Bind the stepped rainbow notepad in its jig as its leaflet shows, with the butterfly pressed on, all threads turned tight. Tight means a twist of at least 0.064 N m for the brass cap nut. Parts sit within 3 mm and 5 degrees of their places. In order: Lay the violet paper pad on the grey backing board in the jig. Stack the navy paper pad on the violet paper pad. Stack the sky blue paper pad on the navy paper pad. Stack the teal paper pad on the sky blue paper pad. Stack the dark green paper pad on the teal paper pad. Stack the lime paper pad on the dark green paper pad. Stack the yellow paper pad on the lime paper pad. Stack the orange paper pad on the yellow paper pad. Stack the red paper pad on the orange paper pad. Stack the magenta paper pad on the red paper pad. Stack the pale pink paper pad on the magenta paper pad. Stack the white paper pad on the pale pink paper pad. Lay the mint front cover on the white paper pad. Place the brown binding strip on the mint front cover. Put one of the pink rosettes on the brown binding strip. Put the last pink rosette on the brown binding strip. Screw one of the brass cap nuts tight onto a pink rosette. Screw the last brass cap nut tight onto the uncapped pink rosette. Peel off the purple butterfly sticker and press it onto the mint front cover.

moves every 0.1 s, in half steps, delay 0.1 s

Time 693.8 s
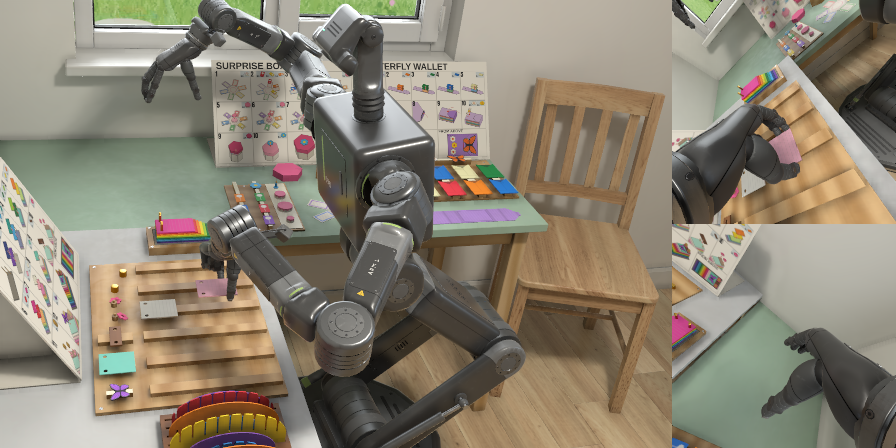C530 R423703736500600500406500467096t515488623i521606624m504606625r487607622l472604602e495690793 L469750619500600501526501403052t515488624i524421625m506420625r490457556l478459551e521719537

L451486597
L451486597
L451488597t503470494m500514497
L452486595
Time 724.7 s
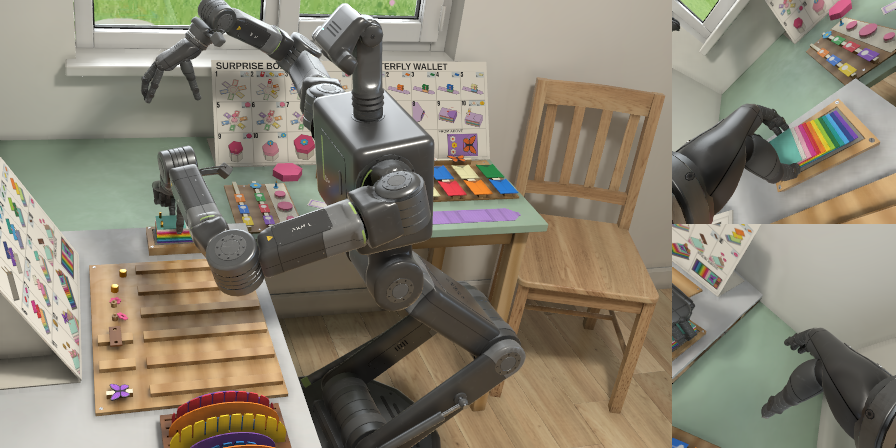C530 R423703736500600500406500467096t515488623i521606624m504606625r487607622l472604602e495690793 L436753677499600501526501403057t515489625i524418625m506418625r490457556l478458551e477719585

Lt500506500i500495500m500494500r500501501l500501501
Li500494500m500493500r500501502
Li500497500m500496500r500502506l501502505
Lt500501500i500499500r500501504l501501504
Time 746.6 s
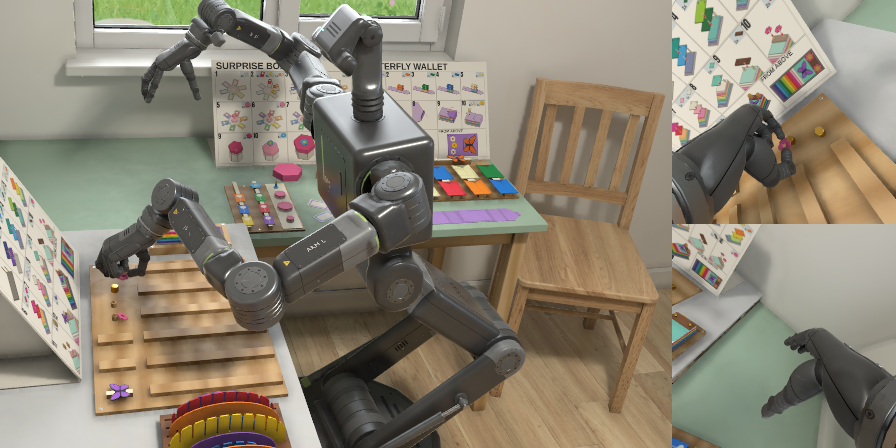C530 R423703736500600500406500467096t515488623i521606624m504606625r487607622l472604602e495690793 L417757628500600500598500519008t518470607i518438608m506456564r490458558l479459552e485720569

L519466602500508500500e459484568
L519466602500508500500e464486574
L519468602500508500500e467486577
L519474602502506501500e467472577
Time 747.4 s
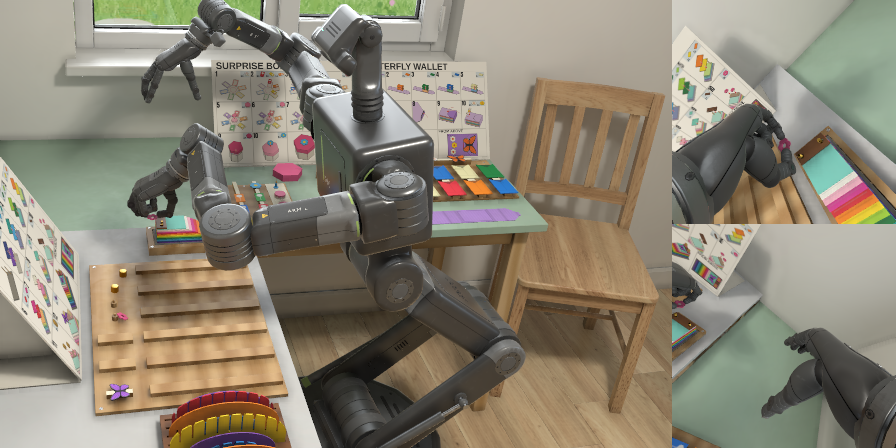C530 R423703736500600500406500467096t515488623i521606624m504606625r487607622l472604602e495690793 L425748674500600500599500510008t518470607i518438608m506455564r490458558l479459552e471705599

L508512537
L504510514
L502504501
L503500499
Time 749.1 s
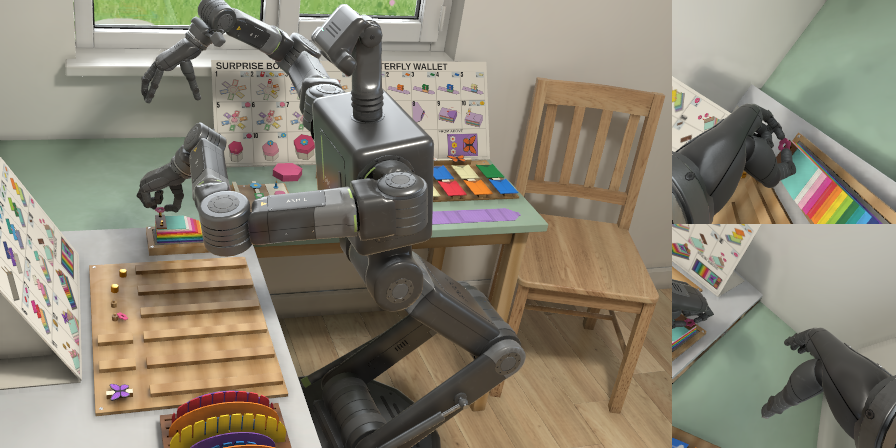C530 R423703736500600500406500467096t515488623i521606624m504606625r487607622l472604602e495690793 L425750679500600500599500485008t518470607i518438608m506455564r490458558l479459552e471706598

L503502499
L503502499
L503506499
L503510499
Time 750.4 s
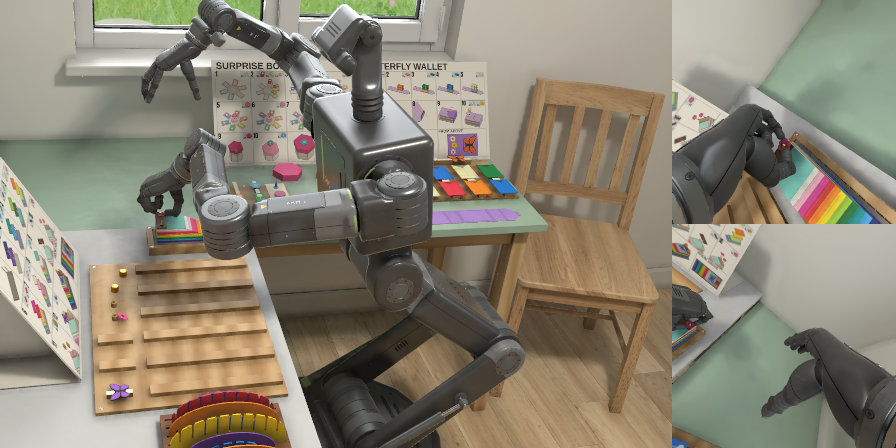C530 R423703736500600500406500467096t515488623i521606624m504606625r487607622l472604602e495690793 L426754679499600500599501485008t518470607i518438608m506455564r490458558l479459552e472708598

L499500496
L501498496
hold
hold
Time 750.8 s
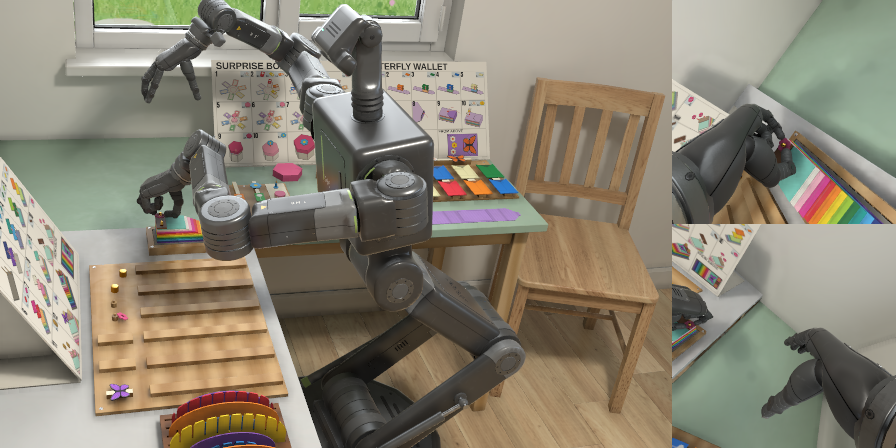C530 R423703736500600500406500467096t515488623i521606624m504606625r487607622l472604602e495690793 L425754679499600500599501485008t518470607i518438608m506455564r490458558l479459552e472708598

hold
hold
hold
L501496496
hold
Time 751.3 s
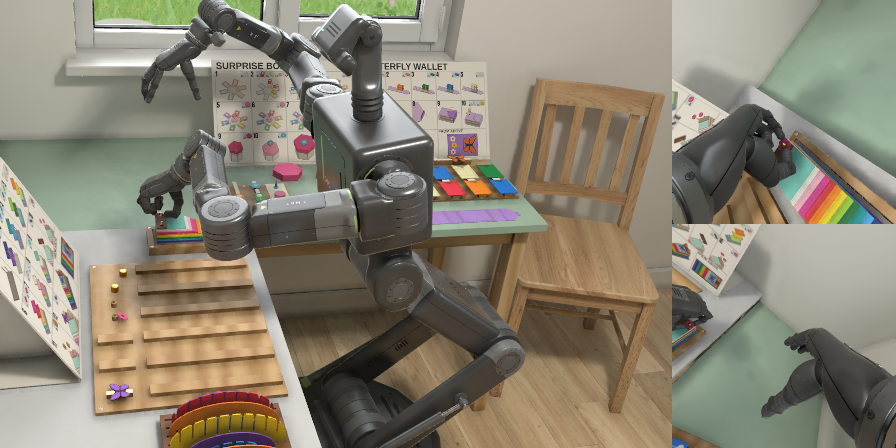C530 R423703736500600500406500467096t515488623i521606624m504606625r487607622l472604602e495690793 L425754679500600500599500485008t518470607i518438608m506455564r490458558l479459552e472708597

hold
hold
L502500501
L502502501500498500500t499497498i500504498
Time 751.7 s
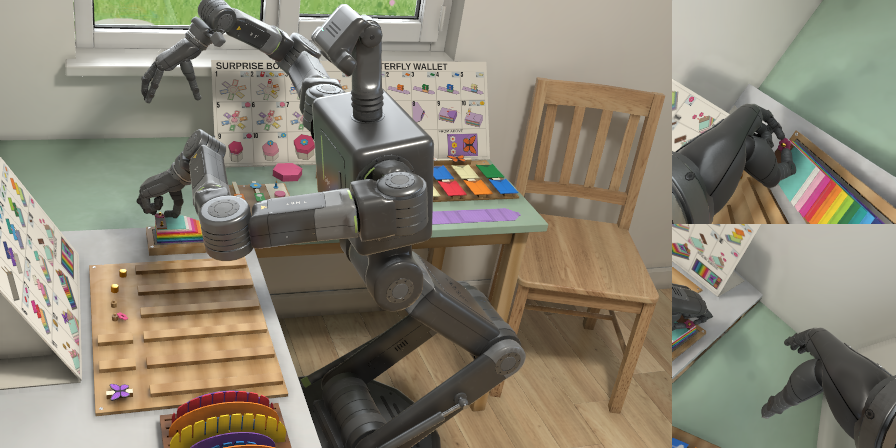C530 R423703736500600500406500467096t515488623i521606624m504606625r487607622l472604602e495690793 L425754679499600500599500485008t518470607i518438608m506455564r490458558l479459552e472708598

Lt500499499i500501499
Lt500501500i500499500
Lt500502500
Lt500503500i500498500
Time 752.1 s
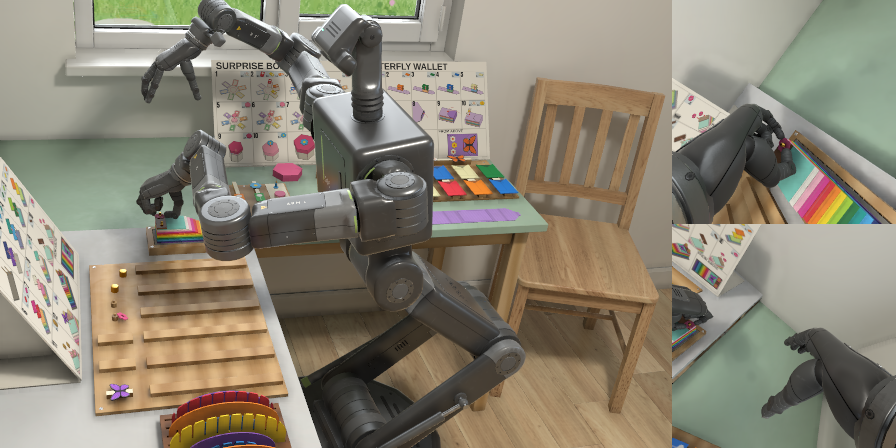C530 R423703736500600500406500467096t515488623i521606624m504606625r487607622l472604602e495690793 L425754679500600500599500486009t518471607i518437608m506456564r490458558l479459552e472709598

Lt499506500i499494500m500501503r500500502l500501502
Lt499504500i499493500m500500506r501502503l500500503
Li499495500m500500506r500501506l500501503
Lm500500506
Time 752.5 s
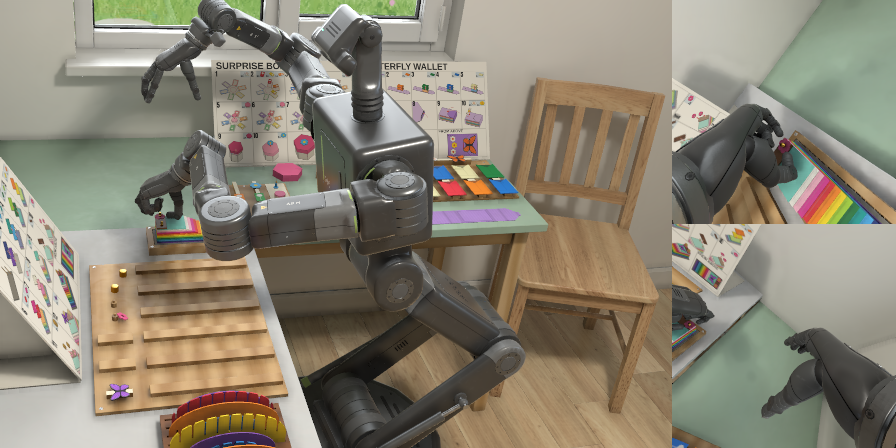C530 R423703736500600500406500467096t515488623i521606624m504606625r487607622l472604602e495690793 L425754679500600500599500485017t517476607i517431608m506456569r490460561l478459555e472709598

Lm500501504r500500504l500500502
Lm500500503l500500502
Lm500500502r500500502
Ll500500502
Lr500500501
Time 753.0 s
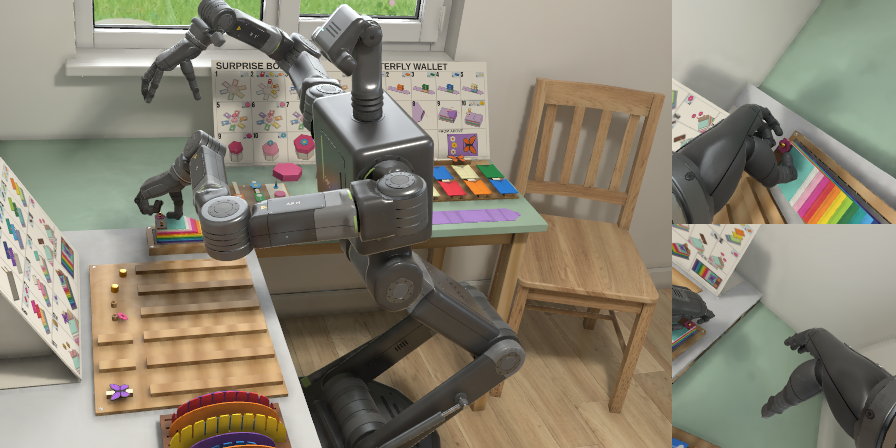C530 R423703736500600500406500467096t515488623i521606624m504606625r487607622l472604602e495690793 L425754679500600500599500485017t517476607i517430608m506456574r490460566l478460558e472709598

Ll501500501
hold
L503488499l501501501
L503472499e497478503
L503458486497506501500
L504452463494514504500
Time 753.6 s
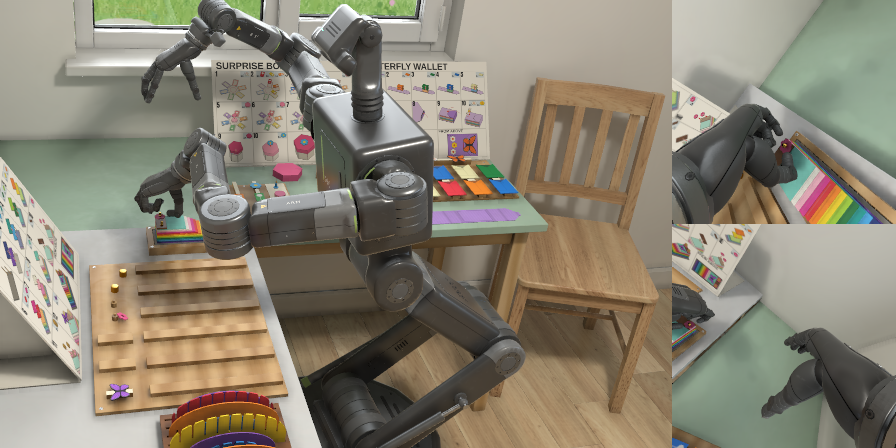C530 R423703736500600500406500467096t515488623i521606624m504606625r487607622l472604602e495690793 L425750678499600499599501484017t517476607i517430608m506456574r490460566l479461559e471705597

L505464438489522507500
L504482421486528510500
L504498410486530510500t500501500i500499500
L506506405484532509500e530488409
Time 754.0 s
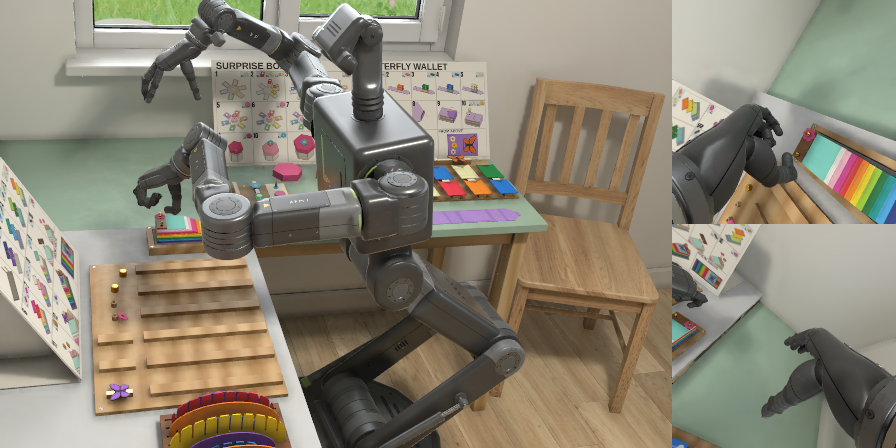C530 R423703735500600500406500467096t515488623i521606624m504606625r487607622l472604602e495690793 L426745665493599492595504468017t517476607i517430608m506456574r490460566l479461559e475702581

L506508403483532511500e536486409
L505510400483532511500e544490410
L505512400486532510500e554494411
L505514400486532510500e559494417
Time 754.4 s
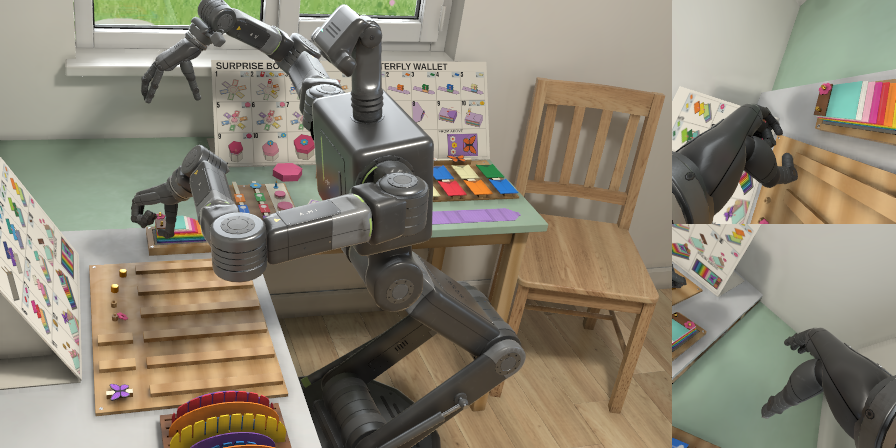C530 R423703735500600500406500467096t515488623i521606624m504606625r487607622l472604602e495690793 L426747644482597483584506447019t517476607i517429608m506456574r490460566l479461559e484700562

L506514398484532509500e561492422
L506514398483532511500e566490428
L506514398485532512500e567488435
L506514398486532510500
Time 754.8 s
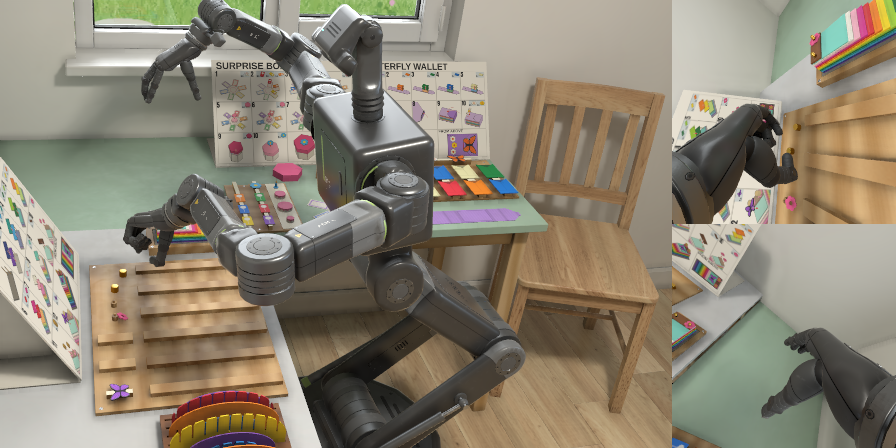C530 R423703736500600500406500467096t515488623i521606624m504606625r487607622l472604602e495690793 L426751620469592478567505426019t517476607i517429608m506456574r490460566l479461559e498698546

L503518401486530510500
L497524412486526510500
L492534432489518507500
L488534462495510502500
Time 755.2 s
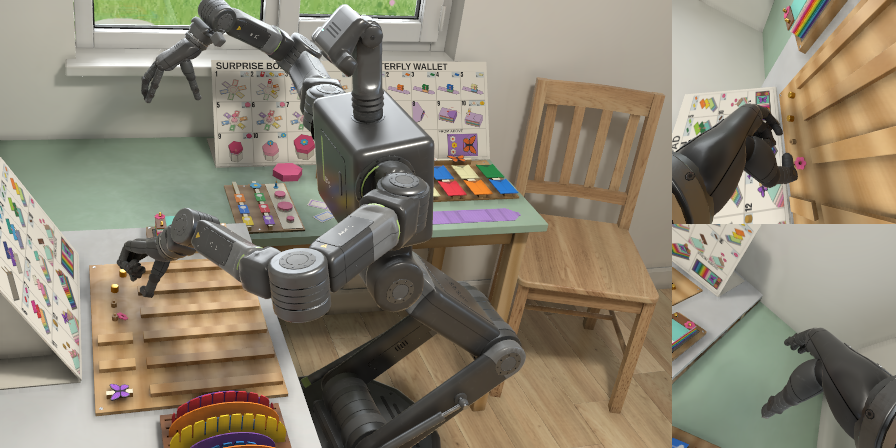C530 R423703735500600500406500467096t515488623i521606624m504606625r487607622l472604602e495691793 L426755604459588476553502415019t517476607i517429608m506456574r490460566l479461559e509697538

L491526484
hold
L501500498
hold
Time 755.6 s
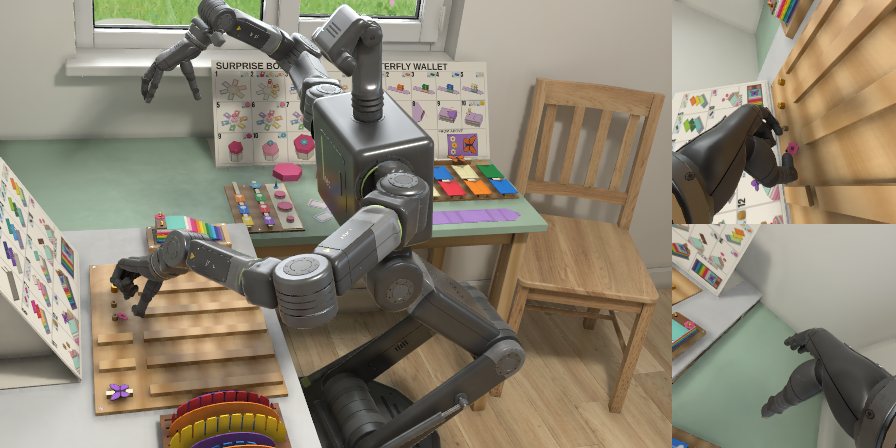C530 R423703736500600500406500467096t515488623i521606624m504606625r487607622l472604602e495691793 L424760600458588476550501414019t517476607i517429608m506456574r490460566l479461559e509698538

hold
L495506496
L492516493
L490522492
L492518493
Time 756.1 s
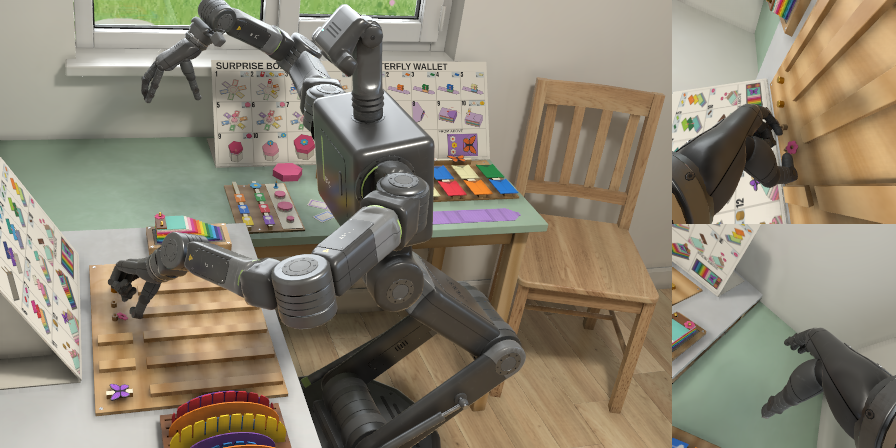C530 R423703736500600500406500467096t515488623i521606624m504606625r487607622l472604602e495691793 L422763599458588476551501414019t517476607i517429608m506456574r490460566l479461559e508699538

L496510494
L501502498
hold
hold
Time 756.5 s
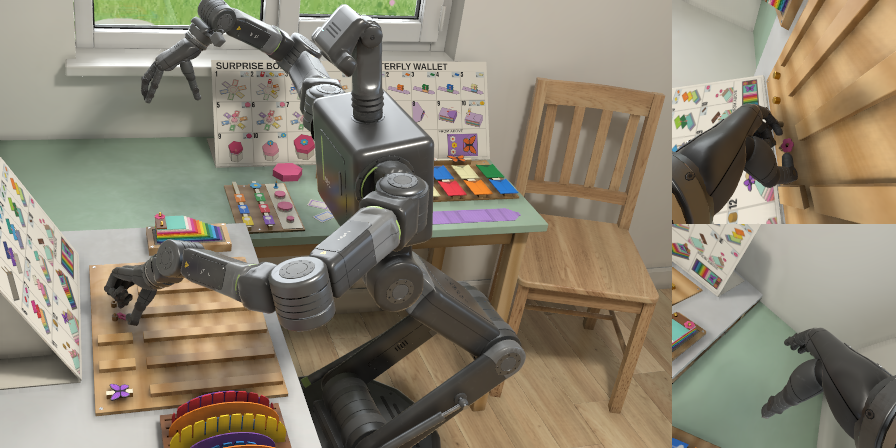C530 R423703736500600500406500467096t515488623i521606624m504606625r487607622l472604602e495691793 L421764599458588476551501414019t517476607i517429608m506456574r490460566l479461559e508700539

hold
L501500498
L499502497
L497506497
L497506497
L499504497
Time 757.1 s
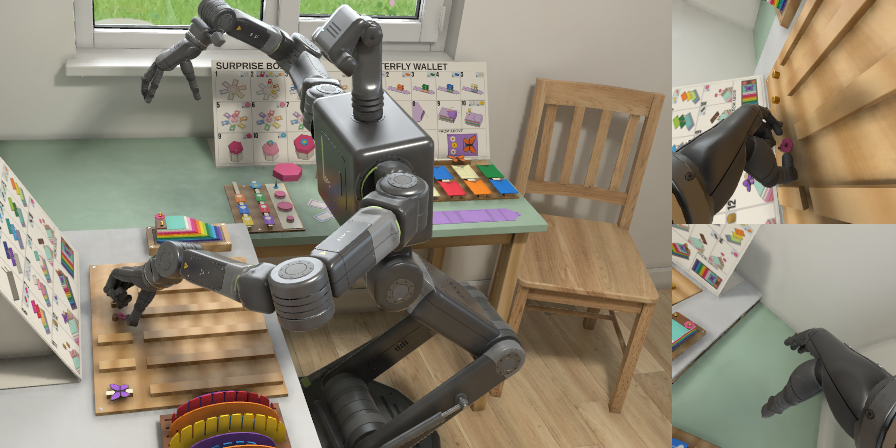C530 R423703736500600500406500467096t515488623i521606624m504606625r487607622l472604602e495691793 L421765599458588476551501414019t517476607i517429608m506456574r490460566l479461559e508701539

hold
hold
L503500497
L503502497t500497500i500503500
Lt501495500i501505500
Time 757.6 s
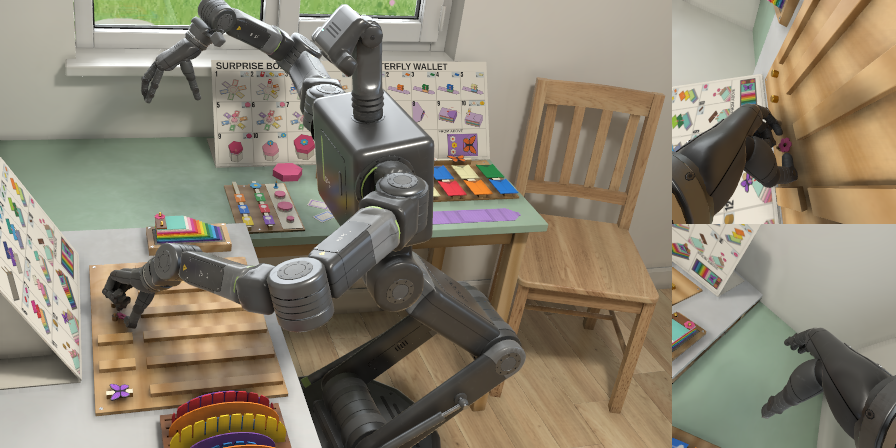C530 R423703736500600500406500467096t515488623i521606624m504606625r487607622l472604602e495691793 L421766598458588476551501414019t517476607i517429608m506456574r490460566l479461559e508701539

Li501505500
Li501505500
Li500505500
Lt500499500i500505500
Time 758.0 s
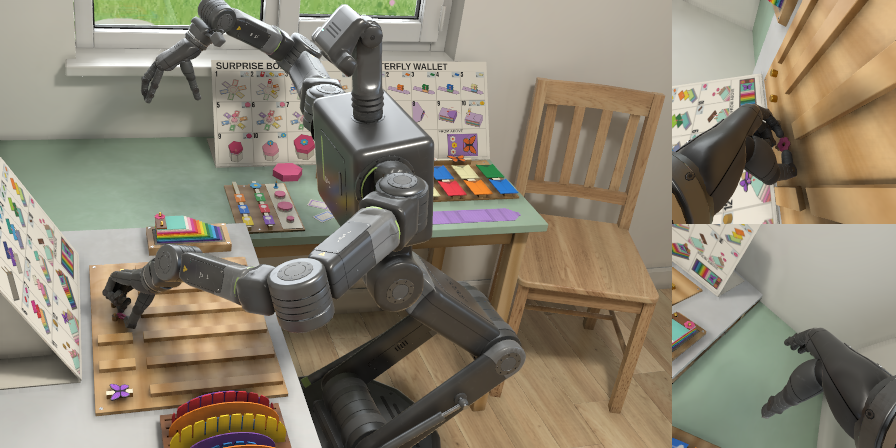C530 R423703736500600500406500467096t515488623i521606624m504606625r487607622l472604602e495691793 L421766598458588476551501414011t518471607i518436608m506456574r490460566l479461559e508701539

Lt500498500i501505500
Lt500496500
Lt500499499i500502499
Lt500497497i500504497m500500497r500500497l500500498
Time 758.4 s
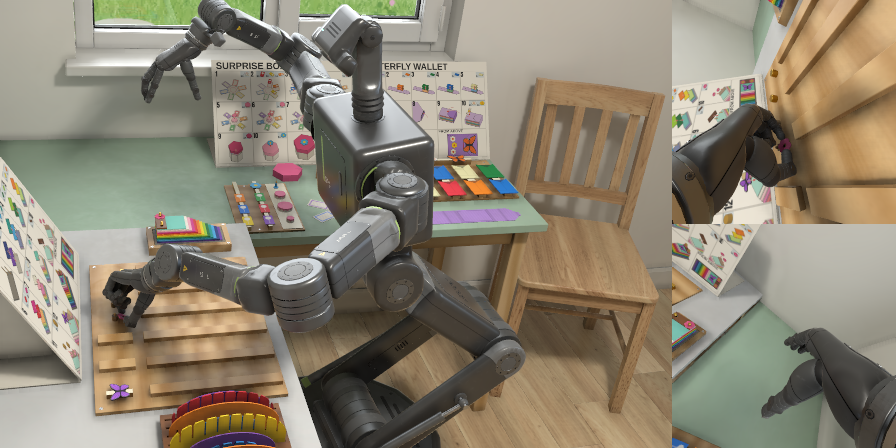C530 R423703736500600500406500467096t515488623i521606624m504606625r487607622l472604602e495691793 L421766598458588476551501414008t518471607i518439609m506456574r490460566l479461559e508701539

hold
Lt500495498i501505498m500500497r500500497l501500497
Lt500496499m500500497r500500497
Lm500500497r500500497l501499498
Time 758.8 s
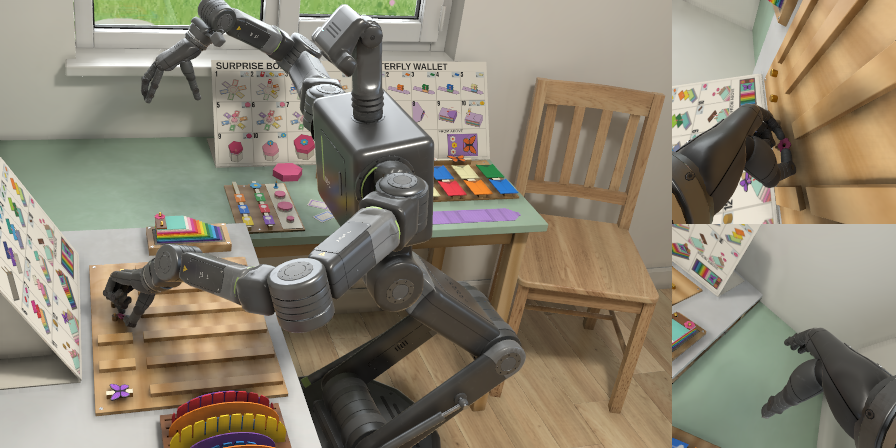C530 R423703736500600500406500467096t515488623i521606624m504606625r487607622l472604602e495691793 L421766598458588476551501414007t518470607i518439608m506456571r490460562l479461556e508701539

Lm500500497r500500497l500500498
hold
Lm500500497r500499498l500500498
L503498499
L506488500
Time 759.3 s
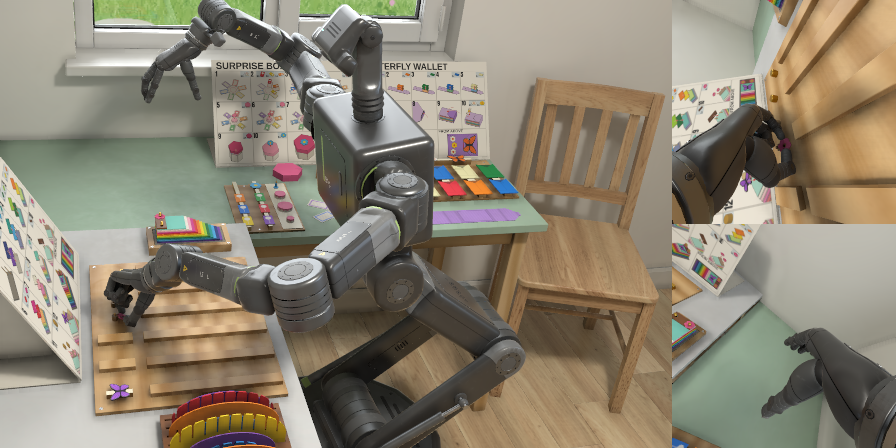C530 R423703736500600500406500467096t515488623i521606624m504606625r487607622l472604602e495691793 L421766598458588476551501414007t518470607i518439608m506456567r490460559l479460554e508701539

L509478503m500499498r499499499l500499499
L507464509502498501500e501480498
L505458515503492499500e496480501
L506464532508482496500r500499499e486496510
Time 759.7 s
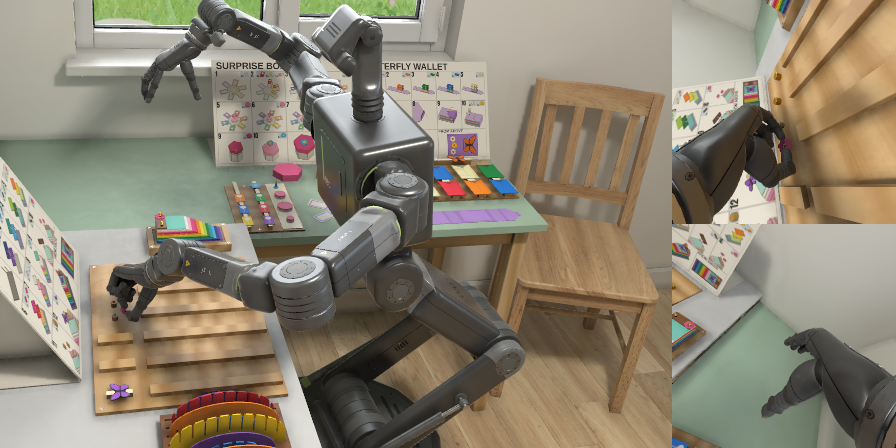C530 R423703736500600500406500467096t515488623i521606624m504606625r487607622l472604602e495690793 L422760600459588476553501415008t518470607i518439608m506455564r490459558l478459553e508698539

L506478551512474496500e474512519
L504482561513468494500
L504484561513466492500
L504482561515466493500
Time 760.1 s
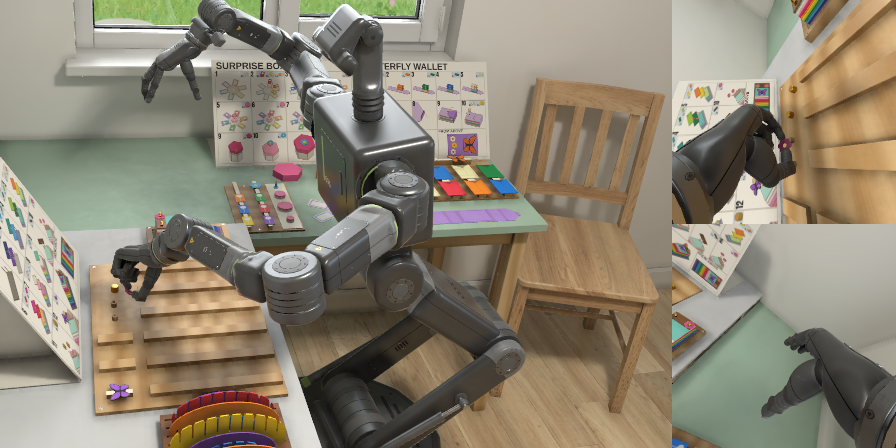C530 R423703736500600500406500467096t515488623i521606624m504606625r487607622l472604602e495690793 L423756612468592476570505428008t518470607i518439608m506455564r490458558l478459553e501701544

L505484563515466493500
L506482561515468495500
L506482561513468494500
L506482561513466492500
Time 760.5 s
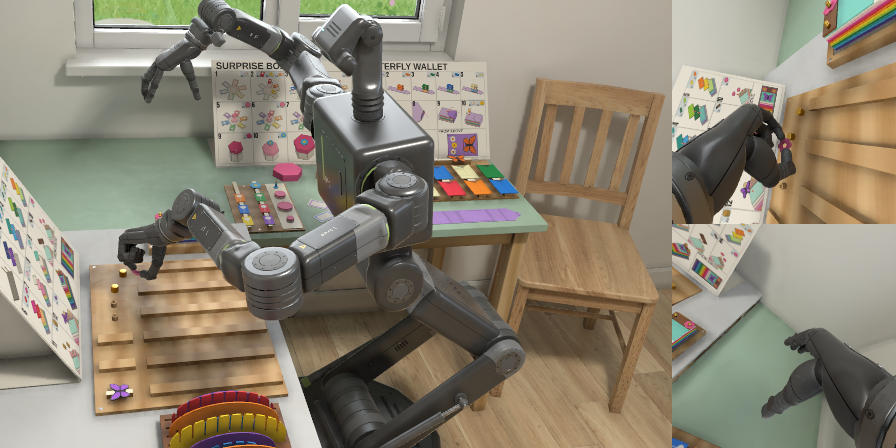C530 R423703736500600500406500467096t515488623i521606624m504606625r487607622l472604602e495690793 L424754624477595479583508445008t518470607i518439608m506455564r490458558l478459553e492705552

L504482561513466492500e453504556
L504484561515466495500e457502557
L504484561515466495500
L506482561513468492500
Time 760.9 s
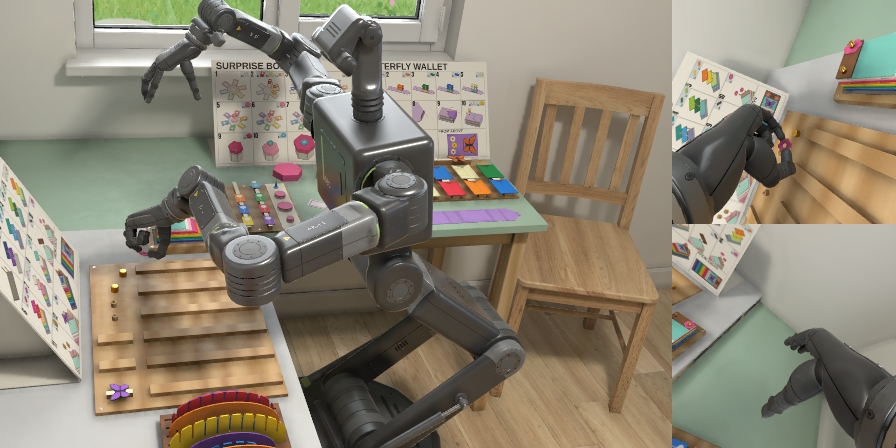C530 R423703736500600500406500467096t515488623i521606624m504606625r487607622l472604602e495690793 L425751637487598485595508469008t518470607i518439608m506455564r490458558l478459553e483706564

L507484564513468492500
L508486573513466492500
L510490582513468494500
L511494591513470494500e468500593
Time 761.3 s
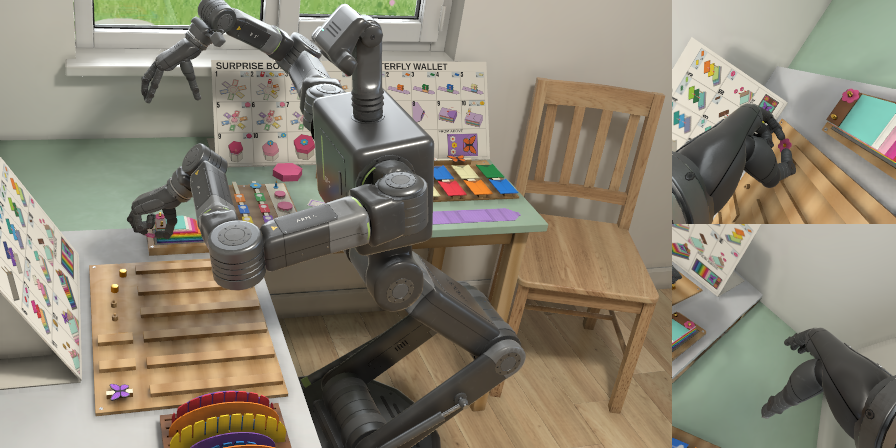C530 R423703736500600500406500467096t515488623i521606624m504606625r487607622l472604602e495690793 L426748652496600493600504493008t518470607i518439608m506455564r490458558l478459553e476708580

L511498589512474496500e472478588
L508506562507482498500e480480563
L507512534504490499500
L504512512
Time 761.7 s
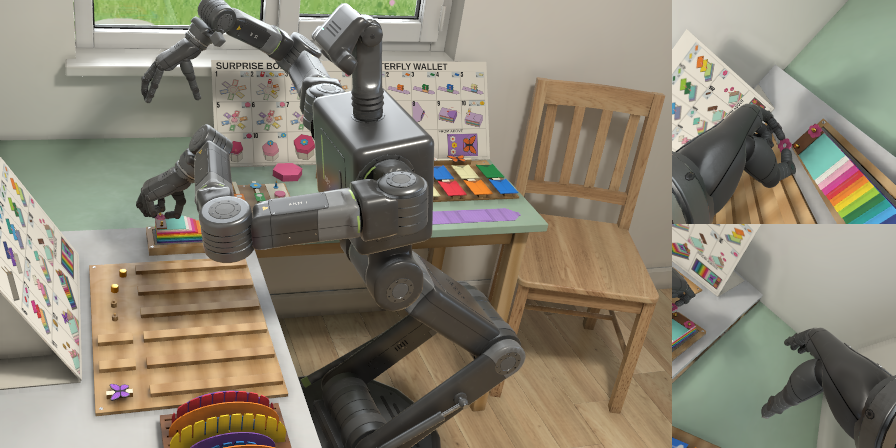C530 R423703736500600500406500467096t515488623i521606624m504606625r487607622l472604602e495691793 L428749669500600499599501510008t518470607i518439608m506455564r490458558l478459553e472706593

hold
L501500498
hold
hold
hold
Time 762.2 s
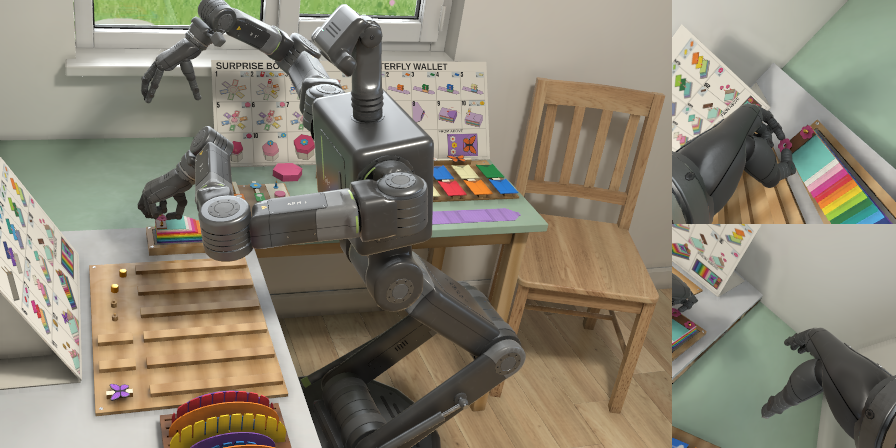C530 R423703736500600500406500467096t515488623i521606624m504606625r487607622l472604602e495691793 L428750669499600500599501510008t518470607i518439608m506455564r490458558l478459553e472706594

hold
L503500499500496500500
L503504499501490498500
L503508499
L503510499
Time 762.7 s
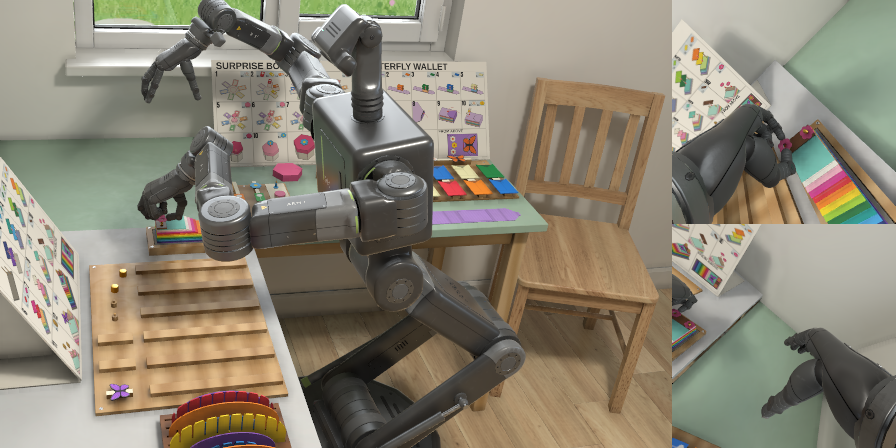C530 R423703736500600500406500467096t515488623i521606624m504606625r487607622l472604602e495691793 L428751669500600500599500515008t518470607i518439608m506455564r490458558l478459553e472707595

Lt501496497
L503502499
hold
hold
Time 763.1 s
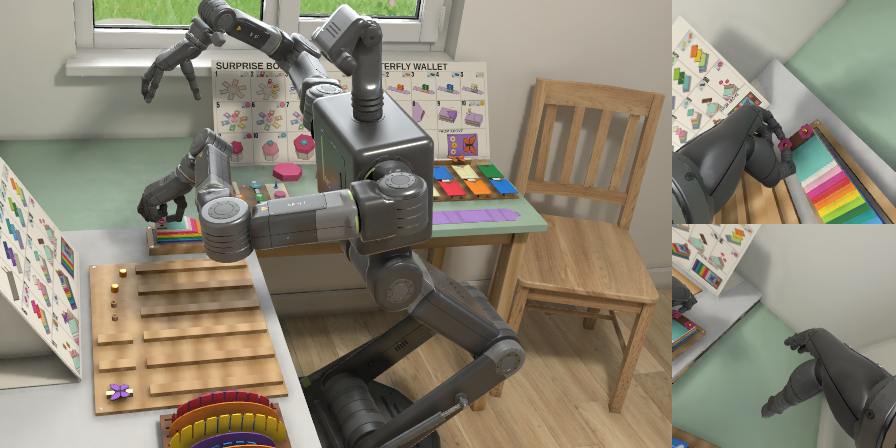C530 R423703736500600500406500467096t515488623i521606624m504606625r487607622l472604602e495691793 L428752669500600500599500515008t518469607i518439608m506455564r490458558l478459553e472708595

hold
L503498499
hold
L500498500
L498496499
L501496498
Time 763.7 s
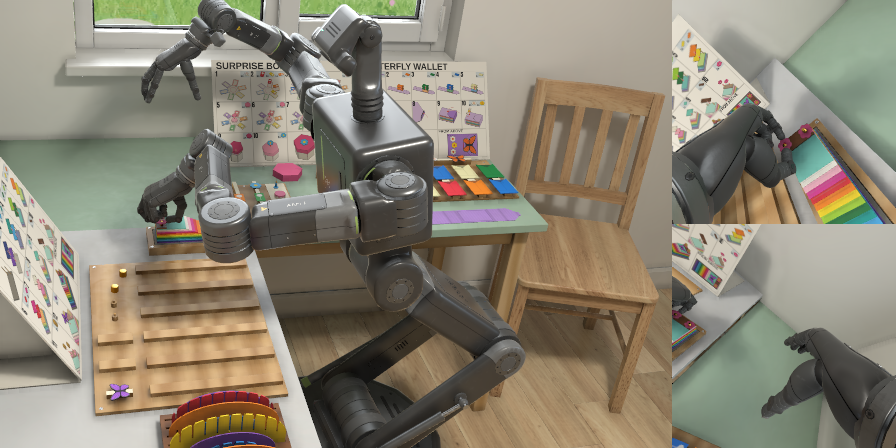C530 R423703736500600500406500467096t515488623i521606624m504606625r487607622l472604602e495691793 L428752669500600500599500515008t518469607i518439609m506455564r490458558l478459553e472708595

L502496494499500502500
L504498495
L505498498
L506498502
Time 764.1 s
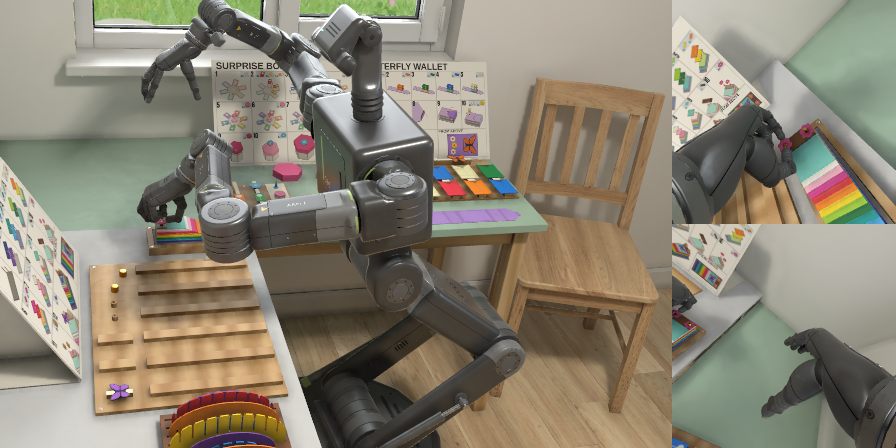C530 R423703736500600500406500467096t515488623i521606624m504606625r487607622l472604602e495691793 L428752669500600500599500515008t519469607i518439609m506455564r490458558l478459553e472708595

L503498503
hold
L501500498
hold
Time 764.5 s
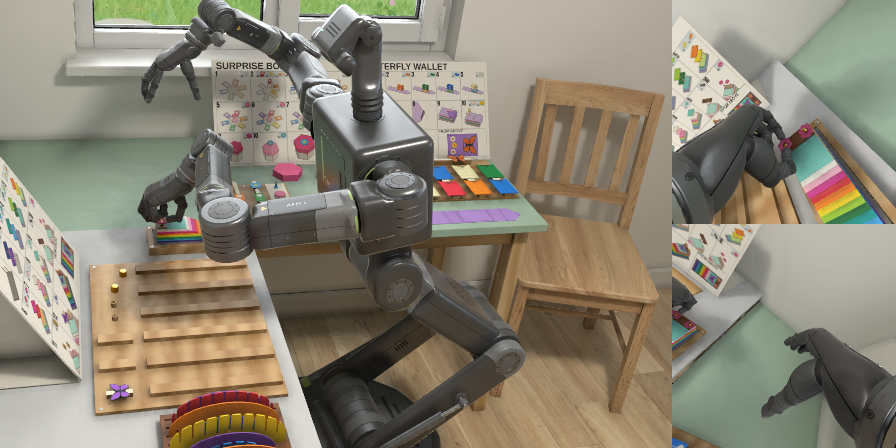C530 R423703736500600500406500467096t515488623i521606624m504606625r487607622l472604602e495691793 L428753669500600500599500515008t519469607i518439609m506455564r490458558l478459553e472708595

hold
hold
L502502501
L502504501500498500500
L503504499
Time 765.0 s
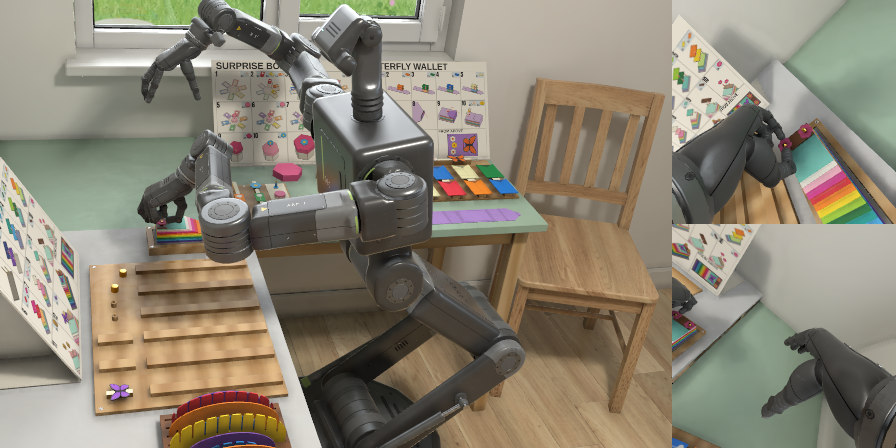C530 R423703736500600500406500467096t515488623i521606624m504606625r487607622l472604602e495691793 L428753669500600500599500516008t519469607i518439609m506455564r490458558l478459553e472708595

L501502496
L500500494
hold
hold
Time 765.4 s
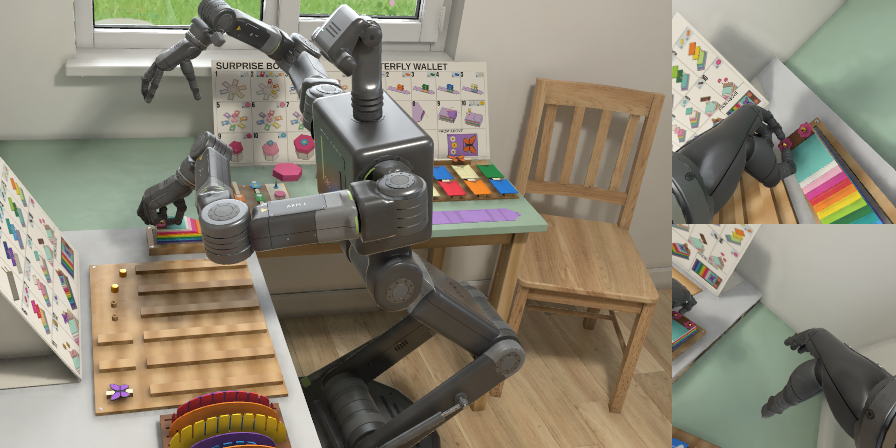C530 R423703736500600500406500467096t515488623i521606624m504606625r487607622l472604602e495691793 L428754669500600500599500516008t519469607i518439609m506455564r490458558l478459553e472709595

hold
L502500501
L504502501t500498499i501504498
Lt500499499i500502499
L502498501500502500500t500501500i500499500
Lt500502500
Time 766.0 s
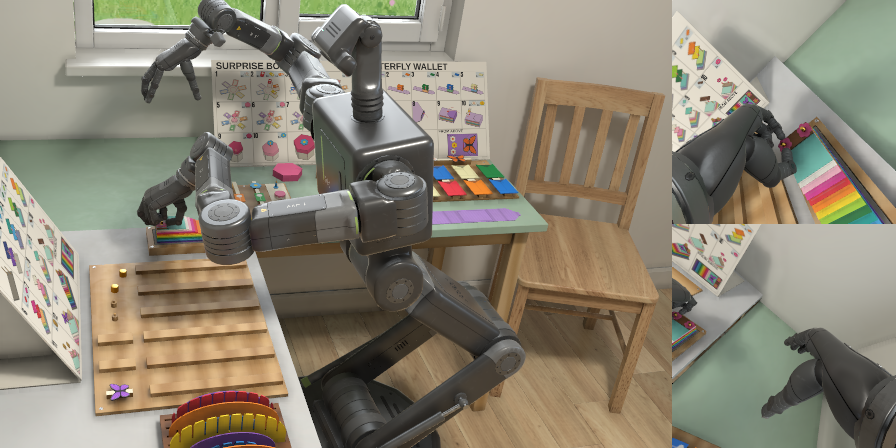C530 R423703736500600500406500467096t515488623i521606624m504606625r487607622l472604602e495691793 L428754669500600500599500515008t519469607i518438608m506455564r490458558l478459553e472709595

Lt500503500i500498500
Lt500503500i500497500
L503498499t499505501i499492500m500500502r500500501l500500501
Lt499504500m500501505r500500503
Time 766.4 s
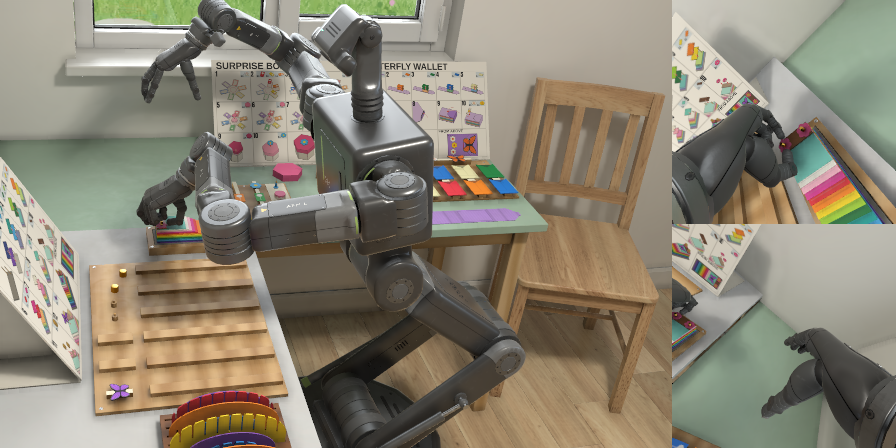C530 R423703736500600500406500467096t515488623i521606624m504606625r487607622l472604602e495691793 L428754669500600500599500515014t519473607i518435608m506455565r490458558l478459553e472709595

Li499496499m500501507r500501504l501503503
Lm500501507r500500504l501502504
Lt499500499r500500503
Lm500500503r500500502
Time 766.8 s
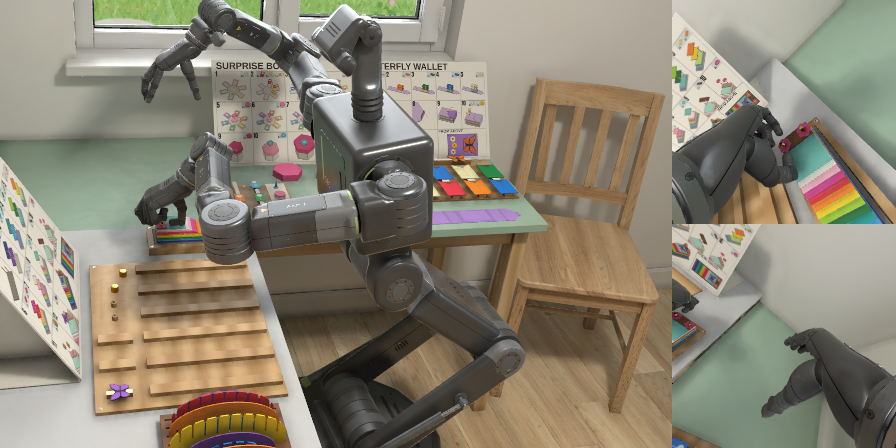C530 R423703736500600500406500467096t515488623i521606624m504606625r487607622l472604602e495691793 L428754669500600500599500515018t518476607i517431608m506457572r490459562l479461556e472709595

Lr500500502l500500502
Lr500500502
Ll500500502
Lr500501501
L503498499500494500500r500501501
L503498499500482500500
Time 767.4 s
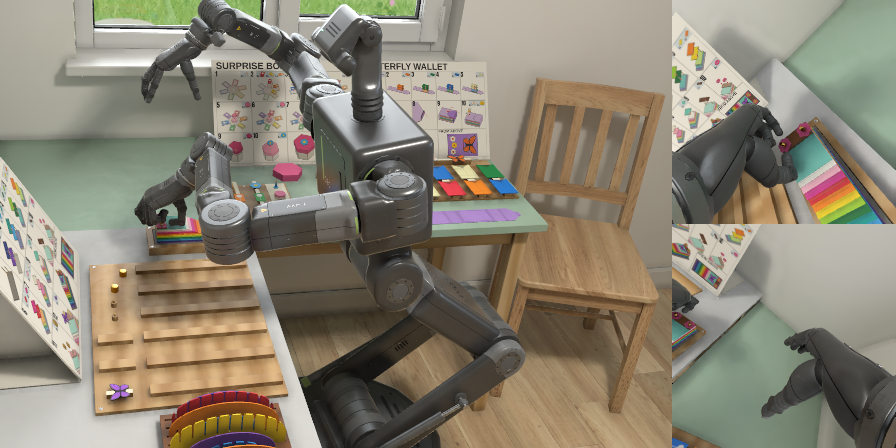C530 R423703736500600500406500467096t515488623i521606624m504606625r487607622l472604602e495691793 L428754669500600500599500516017t517476606i517431608m506457574r490459565l479461559e472709595

L503498499500474500500
L503498499500472500500e497498527
L503498499500478500500
hold
